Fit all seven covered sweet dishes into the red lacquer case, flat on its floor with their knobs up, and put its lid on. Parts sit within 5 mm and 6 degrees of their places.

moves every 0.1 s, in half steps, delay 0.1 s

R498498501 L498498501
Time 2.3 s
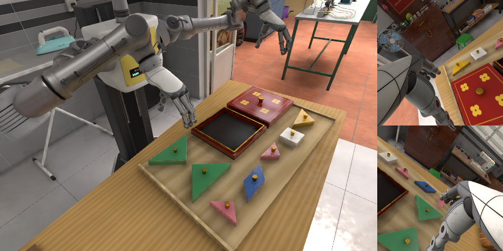C539 R481597385500600500577500437104t509490633i525612635m507613635r489613631e392568352 L579588486500600500423500563104t509510633i525388635m507387635r489387631e553579581

B500500494
B500500479
B500500462
B500500454
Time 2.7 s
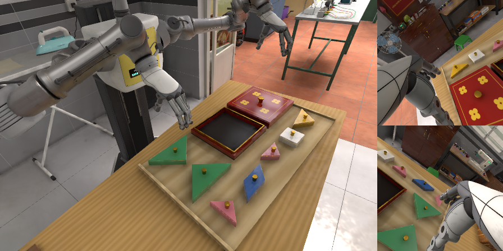C539 R472597381500600500572500431104t509490633i525612635m507613635r489613631e384568353 L577588474500600499428500569104t509510633i525388635m507387635r489387631e557579573

B500500458
B500500472
hold
hold
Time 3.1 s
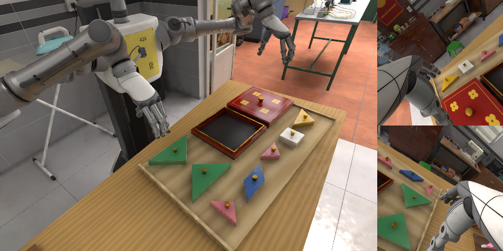C539 R462597377500600500568500426104t509490633i525612635m507613635r489613631e370568356 L574588463500600500432500574104t509510633i525388635m507387635r489387631e562579560

R500498503
hold
hold
hold
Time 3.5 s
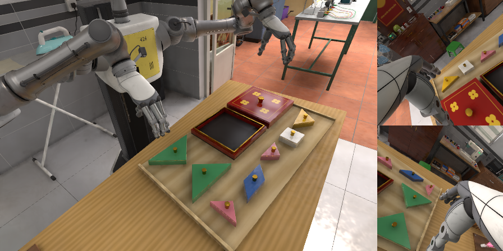C539 R463597377500600500568500426104t509490633i525612635m507613635r489613631e370568356 L574588463500600500432500574104t509510633i525388635m507387635r489387631e562579560

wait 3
Lr500509501
Lr499540495
Li501500500r500566467
Lr500556446
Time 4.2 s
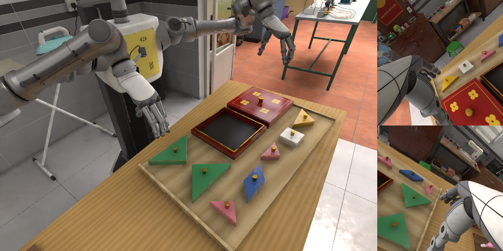C539 R463597377500600500568500426104t509490633i525612635m507613635r489613631e371568356 L574588463500600500432500574104t509510633i525388635m507387635r488414630e562579560

Lr502527452
Lr501505475
Lr501500490
Lr500500494
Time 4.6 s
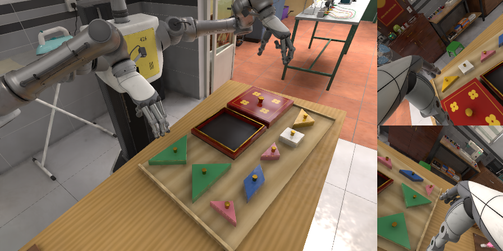C539 R463597377500600500568500426104t509490633i525612635m507613635r489613631e371568356 L574588463500600500432500574104t509510633i526388635m507387635r489457576e562579560

R485498497500502500500 L487502493t501495501i500504501m500503500
R463498488500506500500 L466512479500502500500t501491501i500508501m500507500
R436496479500510500500 L441522460t502489500i500510500m500510500
R411494471500514500500 L421528448500502500500t502490500i500510500m500511500
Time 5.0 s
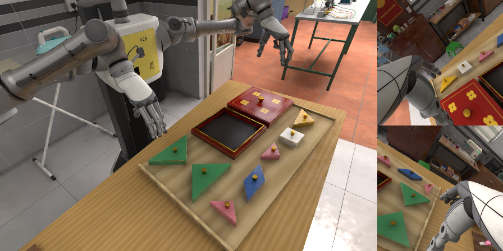C539 R458597375500600500566500425104t509490633i525612635m507613635r489613631e362567358 L570590460500600500433500574094t510503634i526394636m506392635r489457571e563581556

R399494465500518500500 L412532439500504500500t502491500i500509500m500511500
R393494464500518500500 L410536436t502490500i500510500m500511500
R393494464500518500500 L410536436500504500500t502490500i500510500m500511500e510516411
R393494464500518500500 L411536438500504500500t502489500i500510500m500511500e505502412
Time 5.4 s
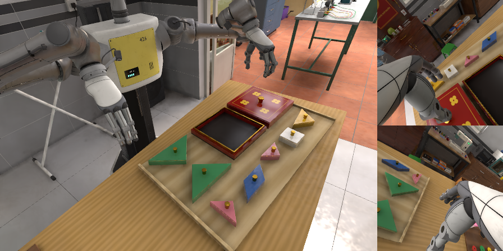C539 R435596367500600500555500416104t509490633i525612635m507613635r489613631e336558369 L550598445500600500434500576065t512489634i526409636m506408635r489457571e565586539

R392494465500518500500 L410534441500504500500t502490500i500510500m500511500e502504412
R392492465501518502500 L410536441500504500500t502491500i500510500m500511500e500496412
R395492466501518502500 L412538439500504500500t501491500i500511499m500511500e493496404
R402492465500516500500 L414536438498504501500t501493500i500506499m500505500e489488405
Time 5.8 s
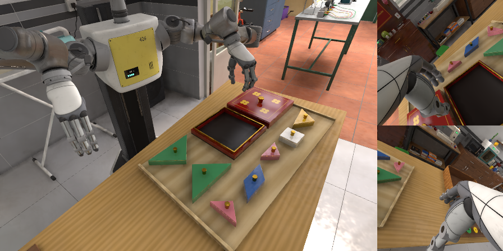C539 R413595359499600501544501410104t509490633i525612635m506613635r489613631e316534397 L531606432500600501436500577039t514477634i526421636m506422635r489457571e565585520

R417494471499514498500 L414536438498504501500t500498500i500504500m500504500e485494405
R434494478499512498500 L412534439498504501500t500498500e479484405
R456496486500508500500 L411536438498504501500t500496499i500503500m500504499e471494401
L412536439498504501500t500500501i500501500m501500500e465494403
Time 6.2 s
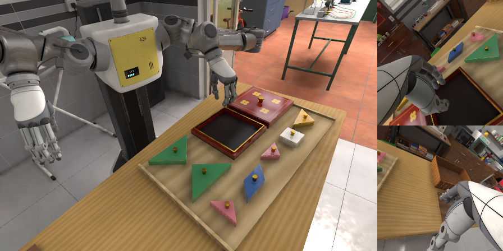C539 R400595354500600500536500407104t509490633i525612635m506613635r489613631e312523413 L515613421500600501438500579032t515474634i526425636m506426635r489457571e561583499

R496498501e498508497 L412536439498504501500t500499500e461490404
L413536441497504500500t500501500e455500406
L412536439499504498500e446498405
L412534439498504501500e445488413
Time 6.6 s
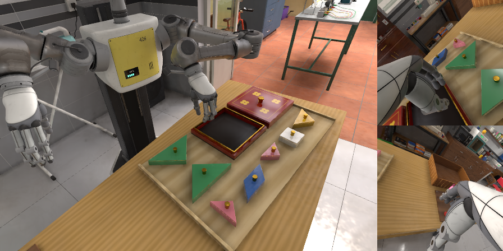C539 R398595354500600500536500407104t509490633i525612635m506613635r489613631e312524414 L497621407500600500440500580031t515473634i526426635m507426635r489457571e551582478

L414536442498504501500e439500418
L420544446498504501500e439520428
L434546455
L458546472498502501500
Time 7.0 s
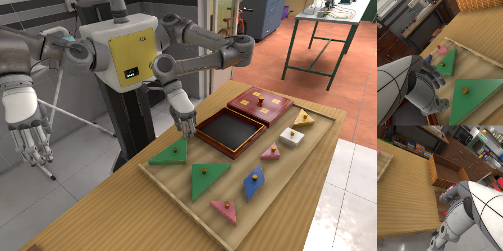C539 R398595354500600500536500407104t509490633i525612635m506613635r489613631e312524414 L479629395500600501442500582031t515473634i526426636m507426635r489457571e538583463

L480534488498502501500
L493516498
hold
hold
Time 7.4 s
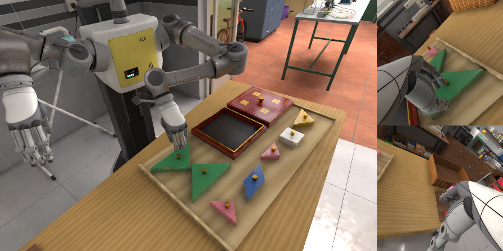C539 R398595354500600500536500407104t509490633i525612635m506613635r489613631e312524414 L475635392500600501443500582031t515473634i526426636m507426635r489457571e536587461

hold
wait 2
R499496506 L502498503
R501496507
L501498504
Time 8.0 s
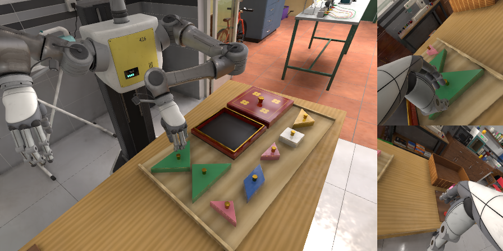C539 R398594354500600500536500407104t509490633i525612635m506613635r489613631e312523414 L475635392500600500443500582031t515473634i526426636m507426635r489457571e536587461

hold
hold
L506498485500492500500
L513498467500484500500
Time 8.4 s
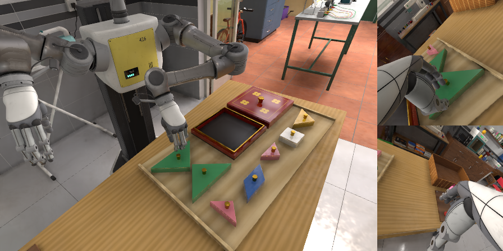C539 R398594354500600500536500407104t509490633i525612635m506613635r489613631e312524414 L476635390500600501440499580031t515473634i526426636m507426635r489457571e535587461

L515498458499480498500
L513498465497482500500
L507498479
hold
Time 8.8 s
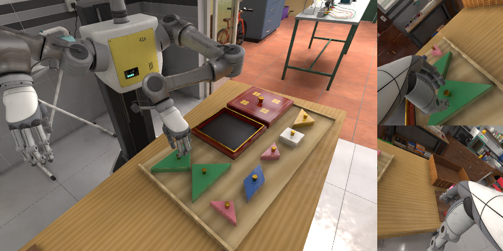C539 R398595354500600500536500407104t509490633i525612635m506613635r489613631e312523414 L478636383500600500432500574031t515473634i526426636m507426635r489457571e532587458

hold
hold
L500508503500498500500t500499500i500502500m499502500
L500520503t501496501i500505500m499505500
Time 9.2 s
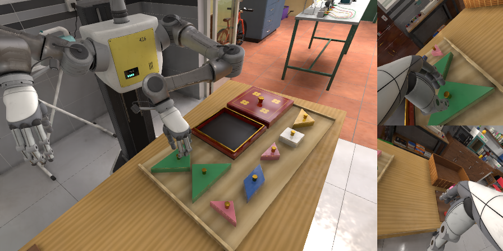C539 R398594354500600500536500407104t509490633i525612635m506613635r489613631e312523414 L478636383500600500432500573031t515473634i526426636m507426635r489457571e531588458

L500526503i500505500e497510500
L500526503t501496500i500506500m500505500
L501518502t501495500i500506500m500505500
L501512504t501495500i500506500m500505500
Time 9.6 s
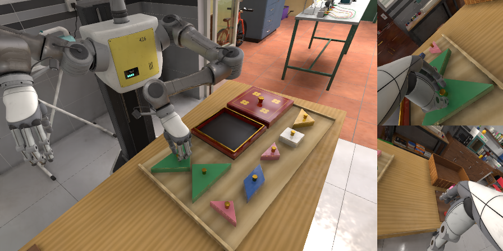C539 R398594354500600500536500407104t509490633i525612635m506613635r489613631e312524414 L478642383500600500432500573017t516467634i526435636m506433635r489457571e531590458

Lt501496500i500506500m500505500
L500500503t501495500i500506500m500505500
Lt501495500m500505500
Lt501495500i500500499m500505500
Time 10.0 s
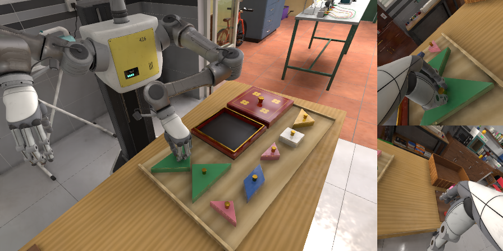C539 R398594354500600500536500407104t509490633i525612635m506613635r489613631e312523414 L478642383500600500432500573007t516463635i526439636m506439636r489457571e531590458

Lt500500499m500505500
Lt500497499i499504499m500501499
Lt501493498i499507499m500502498r500499498
Lt501494499i499506499m500501499r500500497
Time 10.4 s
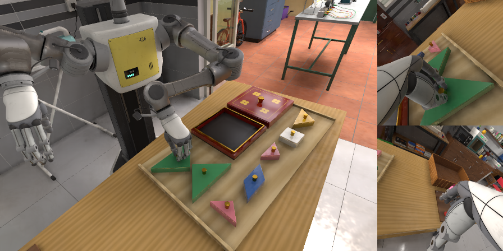C539 R398594354500600500536500407104t509490633i525612635m506613635r489613631e312524414 L478642383500600500432500573005t516462634i526440636m506441635r489456570e531590458

Lm500502499r500500497
Lt500494499r500500497
L500496503r500499497
L500480503t500494498
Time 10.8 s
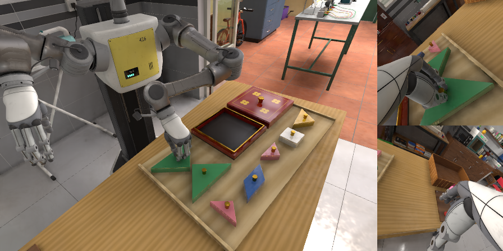C539 R398594354500600500536500407104t509490633i525612635m506613635r489613631e312524414 L478642383500600500432500573005t517461635i526440636m507441635r489456566e531590458

L504460505500504500500r500499498
L513436513500510500500t501493498r500499498
L527426525500518500500t501492498
L540440535500528500500i499505498m500503498r500499498e554460547
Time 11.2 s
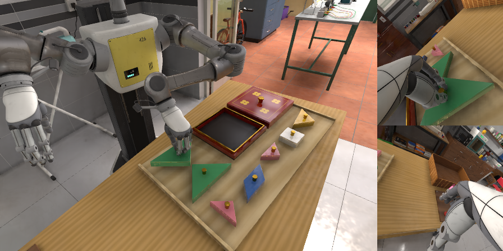C539 R398594354500600500536500407104t509490633i525612635m506613635r489613631e312523414 L482630386500600500439500579005t517461635i526440636m507441635r489455564e536585461

L548464541500536500500t501492497e567468567
L553484545501538502500t500492498
L553494545501538502500t500492497m500502499r500500499
L553496545501540502500
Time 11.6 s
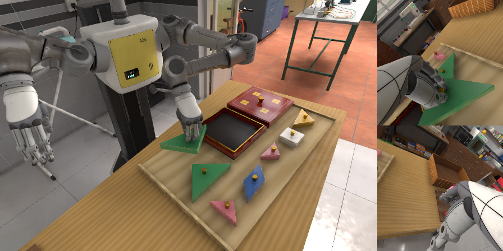C539 R398594354500600500536500407104t509490633i525612635m506613635r489613631e312524414 L491627394500600500460500591004t517461634i527440636m507441635r489454563e549580476

L551498546501540502500
L551498546501538502500
L551498546501538502500
L553498545501538502500e535480587
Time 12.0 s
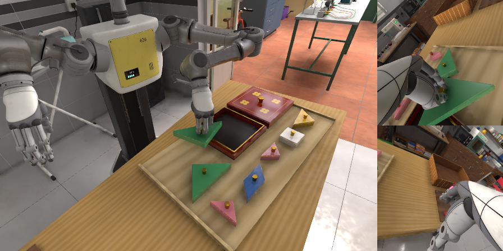C539 R398594354500600500536500407104t509490633i525612635m506613635r489613631e312524414 L502627403500600500487500599004t517461634i527440636m507441635r489454562e559580494

L553498545501538502500
L553496545501538502500
L553498545501538502500
L552496543501538502500
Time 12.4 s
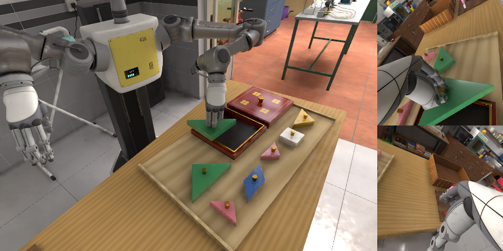C539 R398594354500600501536500407104t509490633i525612635m506613635r489613631e312524414 L514627413500600501518499598004t517461634i527440636m507441635r489454562e564575512

L553496545501538502500
L553496545503540500500
L553498545503540500500
L552498543503538500500
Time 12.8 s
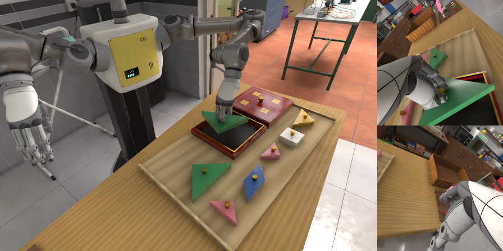C539 R398594354500600500536500407104t509490633i525612635m506613635r489613631e312524414 L523627421501600502542498591004t517461634i527440636m507441635r489454562e566568524

L552498543501538502500
L550498545501538502500
L546498543503536500500e499492518
L540504538503532500500e500498513
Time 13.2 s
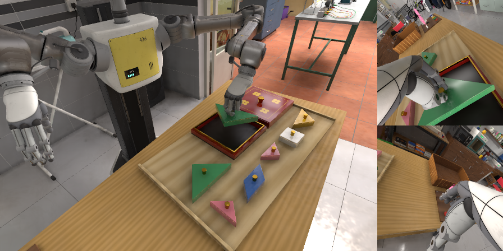C539 R398594354500600500536500407104t509490633i525612635m506613635r489613631e312524414 L534627430501600501565498576004t517461634i527440636m507441635r489454562e566566532

L533508530502526499500
L526514523503520500500
L515516516503512500500
L506512508
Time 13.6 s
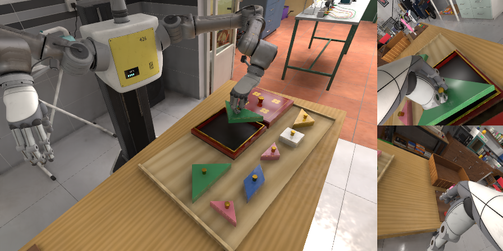C539 R398594354500600500536500407104t509490633i525612635m506613635r489613631e312523414 L540630434501600502575498566004t517461634i527440636m507441635r489454562e566568534

L501502504502502499500
hold
hold
hold
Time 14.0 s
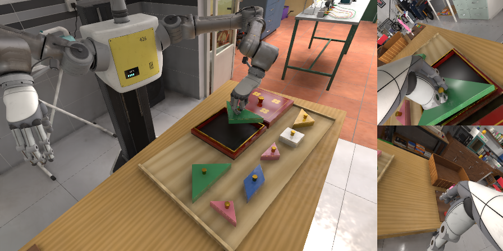C539 R398594354500600500536500407104t509490633i525612635m506613635r489613631e312523414 L540631434501600502576497565004t517461634i527440636m507441635r489454562e566568533

hold
L498498501
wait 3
L500500500498496501500t500493498i498506498
L500502500498494504500
L501504502499492506500
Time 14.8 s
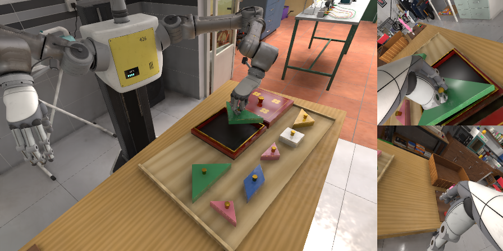C539 R398594354500600500536500407104t509490633i525612635m506613635r489613631e312523414 L540632434500600502575499567004t517461634i526440636m507441635r489454562e566569534

L501504502499492506500
L500510500
L498514501
L500520503
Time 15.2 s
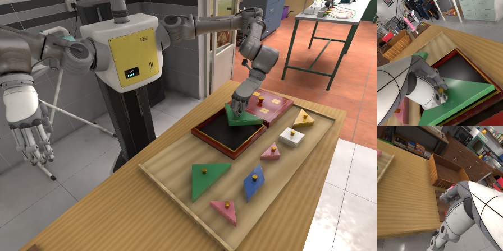C539 R398594354500600500536500407104t509490633i525612635m506613635r489613631e312523414 L540634434497600502572501569005t517461634i526440636m507441635r489454562e566570534

L500522503
L501522504
L501520504
L501514504
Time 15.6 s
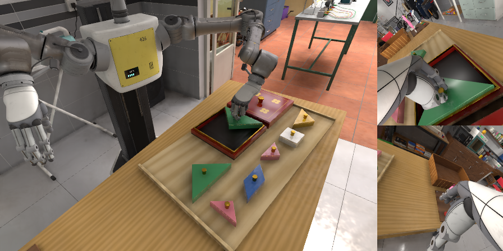C539 R398594354500600500536500407104t509490633i525612635m506613635r489613631e312523414 L540639434497600502572501569005t517461634i526440636m507441635r489454562e566573534

L500508503
L500504503
hold
hold
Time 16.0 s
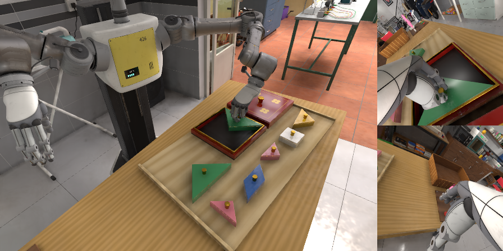C539 R398594354500600500536500407104t509490633i525612635m506613635r489613631e312523414 L540641434498600502572501569005t517462635i526440636m507441635r489454562e566574534

L500500503t500494499i499504499m500501500
L500502503t500498500i500501500
Lt500501500i500499500m500499500
hold
Lt500501500i500499500m500499500
Lt500502500i500498500m500499500
Lt499504500i500496500m500496500
Lt499508500i501489500m500491500r500501503
Lt498513500i500486500m500487500r500501505
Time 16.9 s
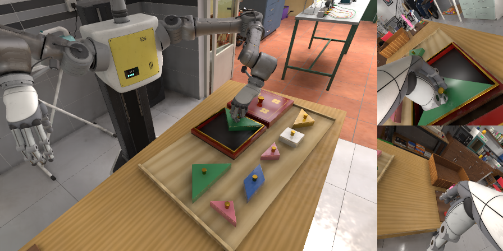C539 R398594354500600500536500407104t509490633i525612635m506613635r489613631e312523414 L540641434498600502572501569017t516466634i527433635m507434635r489455564e566574534

Lt498515499i500485499r500502507
Lt498513499i498488499r500501506
L500500503t499509500i499495500
L500496503t500501501m500498501r500500502
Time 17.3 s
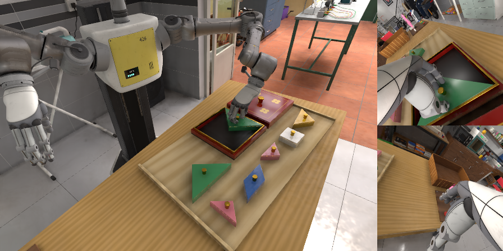C539 R398594354500600500536500407104t509490633i525612635m506613635r489613631e312523414 L540641435498600502572501569041t514480633i525420635m507427634r489456570e566574534

L500490503t501495501i500502501
L498478501i500504500e501484494
L496468498500498500500t501494500i500504500
L487462480500490500500t500498500i500501500m500501500
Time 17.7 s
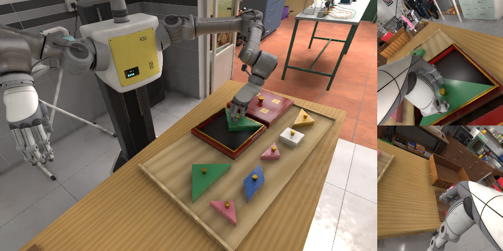C539 R398594354500600500536500407104t509490633i525612635m506613635r489613631e312523414 L540636434498600502571501570034t514474634i525424635m507425635r489457571e566571534

L474464460500482500500t500494499i500502500m500503499r500500498
R498498501 L460474432499472498500t500499500i500502500m500501500r500500501
L449488415499464498500t500497500m500501500r501500500
R498498501 L445496406497462500500t500501500m500498500r500500501e495504422
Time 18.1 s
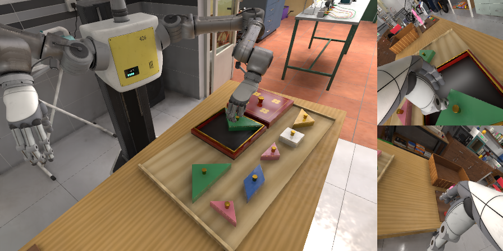C539 R398594354500600500536500407104t509490633i525612635m506613635r489613631e312523414 L533632421498600502558500582030t515472634i525426635m507427635r489457571e566569525

L443498407496460498500t500501500m500499500e490504416
L443498407498460497500e487516411
L442498406498460497500e481526404
L443496405496460498500
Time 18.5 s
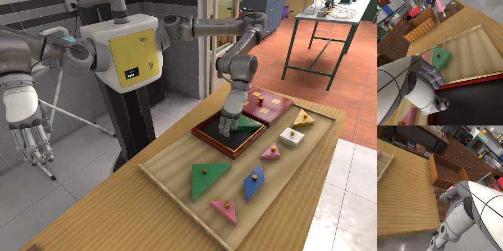C539 R398594354500600500536500407104t509490633i525612635m506613635r489613631e312523414 L520632399498600501529499596031t515473634i525426635m507426635r489457571e563571506

L445500406496460498500
L445500406498460497500
L443500407498460497500
L444498409498460497500
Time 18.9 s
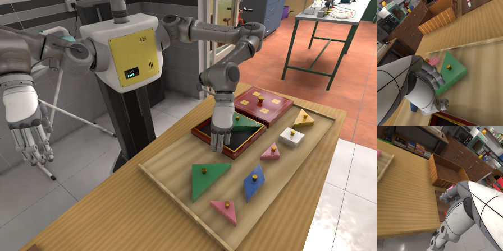C539 R398594354500600500536500407104t509490633i525612635m506613635r489613631e312523414 L509632382499600501505499600031t515473634i525426635m507426635r489457571e555577485

L449502415498462497500
L460512432498470497500e443514420
L473518455498480497500
L488514479496490498500
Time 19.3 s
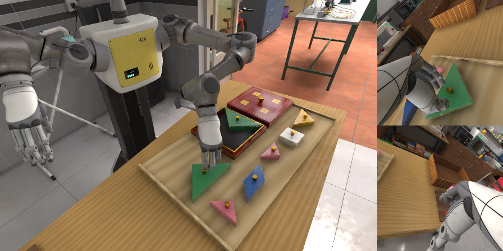C539 R398595354500600500536500407104t509490633i525612635m506613635r489613631e312524414 L501635367500600501483499599031t515473634i525426635m507426635r489457571e544580469

L496504495
hold
hold
L501510502t500499500i500501500m500501500
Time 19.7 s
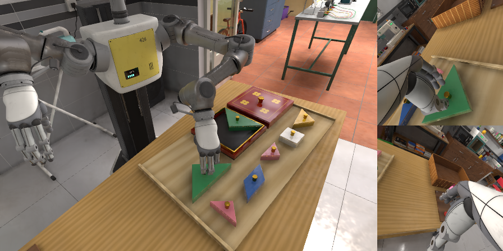C539 R398594354500600500536500407104t509490633i525612635m506613635r489613631e312524414 L500636366500600500482500598031t515473634i525426635m507426635r489457571e543581468

L501522502t501496500i500504500m500504500
L500528503i500504500m500504500
L500524503t501496500i500504500m500505500
L500518503t500497500i500504500m500505500
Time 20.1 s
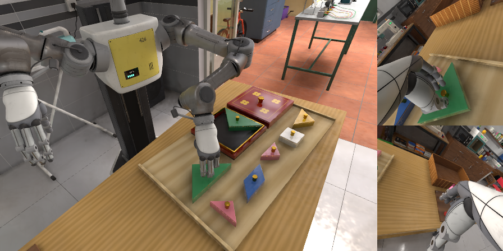C539 R398594354500600500536500407104t509490633i525612635m506613635r489613631e312524414 L500641366500600500482500598021t515468634i525430635m507431635r489457571e542585468

L500512503t500497500i500504500m500505500
Lt500497500i500505500m500505500
Lt500497500i500505500m500505500
Lt500497500i500505500m500505500
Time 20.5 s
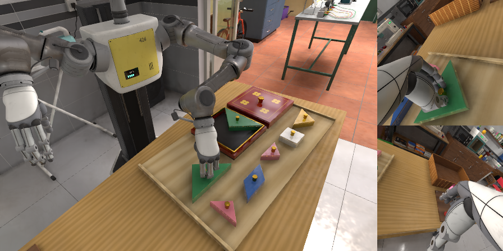C539 R398594354500600500536500407104t509490633i525612635m506613635r489613631e312524414 L500642366500600500482500598013t516466634i525435635m507437635r489457571e542586468

Lt500497500i500505500m500505500
Lt501497500i500505500m500505500
Lt501496500i500505500m500501500
Lt500499500i500501500m500501500
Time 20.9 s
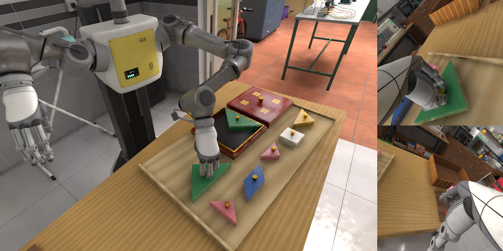C539 R398594354500600500536500407104t509490633i525612635m506613635r489613631e312524414 L500642366500600499482500598007t516463634i526440636m507440636r489457571e542586468

Lt500495499i499502499m500503499r500500499
Lt500494498m500504498r500500497
Lt500495499m500503498
L501496504t500496499r500500497
L501480504t500496499r500500497
L505460506t500496499
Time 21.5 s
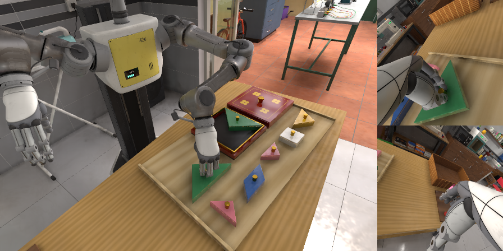C539 R398594354500600500536500407104t509490633i525612635m506613635r489613631e312524414 L500642366500600500482500598006t516463634i525440636m507440635r489456567e543585468

L514434517i500503499r500499498
L525420536t500495498m500504498r500499498
L544432560499500498500t500494498r500499498e542452551
L560456577t500494498r500499498
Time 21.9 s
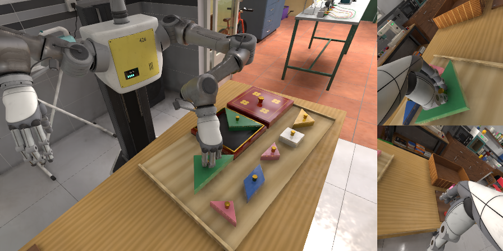C539 R398594354500600500536500407104t509490633i525612635m506613635r489613631e312524414 L505628372501600499482501598006t516463634i526440636m507441635r489455564e548577475

L572480589499502498500t500494498m499504498r500499498
L573492593t500494498
L573496593
L573498593500502500500e541488605
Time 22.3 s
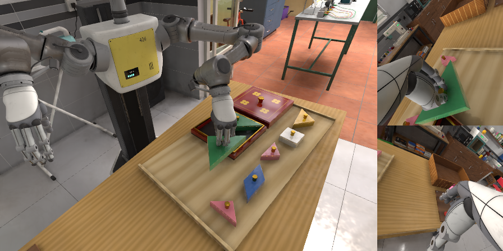C539 R398594354500600501536500407104t509490633i525612635m506613635r489613631e312524414 L520626390502600497483503598006t516462634i526440636m507441635r489454562e560575495

L571500591499502498500e535486607
L569502588
L559508576500500500500
L548516561500500500500
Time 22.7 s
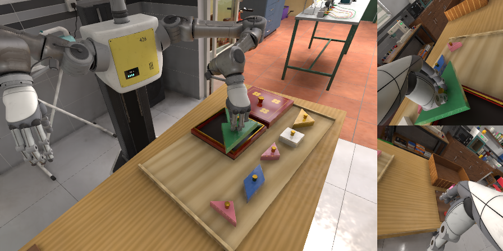C539 R398594354500600500536500407104t509490633i525612635m506613635r489613631e312524414 L533626406503600496483504599006t516462634i526440636m506441635r489454562e565574516

L532524544
L518524526500500500500
L507514512
hold
